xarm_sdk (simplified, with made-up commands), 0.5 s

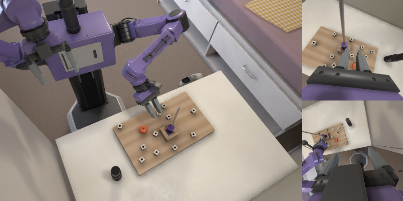R 428 -101 473, 38 10 -92, 2 -99 -10, 94. L 550 202 203, 66 24 -71, 33 -94 0, 25. Base. Camera 895 -52 1042, -42 27 -87, 41 91 8
right.set_servo_cartesian([427.5, -101.1, 472.9, -173.6, -22.3, -1.2])
right.set_gripper_position(850)
left.set_servo_cartesian([549.9, 202.0, 202.6, -179.9, -44.6, 19.4])
left.set_gripper_position(227)
base.move(0.0, 0.0, 0.0)

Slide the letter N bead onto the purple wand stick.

left.set_servo_cartesian([580.5, 198.7, 89.3, -180.2, -46.4, 35.4])
